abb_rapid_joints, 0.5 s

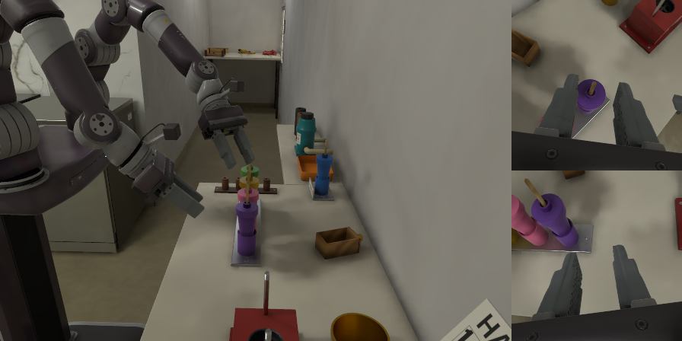R joints 23 -7 43 115 114 26 36, 457 -261 179, 69 14 -71, 21 -98 1, 34. L joints -29 30 8 93 -108 -18 -89, 539 -147 229, 44 -57 -70, -79 -61 0, 38. Torso joints 723. Base. Camera 581 -889 519, -1 92 -39, 100 2 2
T_ROB_R: MoveAbsJ [23.1,-6.5,43.1,115.5,114.5,26.2,36.2], vmax, fine, tool0;
T_ROB_R: g_MoveTo 34.4;
T_ROB_L: MoveAbsJ [-28.6,30.3,7.7,93.0,-107.7,-17.8,-88.7], vmax, fine, tool0;
T_ROB_L: g_MoveTo 37.9;
Set_torso [723.5];
Set_base [0.0,0.0,0.0];

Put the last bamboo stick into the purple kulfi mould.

T_ROB_R: MoveAbsJ [23.1,-6.4,43.1,115.3,114.5,26.2,36.2], vmax, fine, tool0;
T_ROB_L: MoveAbsJ [-24.0,15.2,17.6,103.6,-95.0,-20.2,-105.4], vmax, fine, tool0;
T_ROB_L: g_MoveTo 49.9;
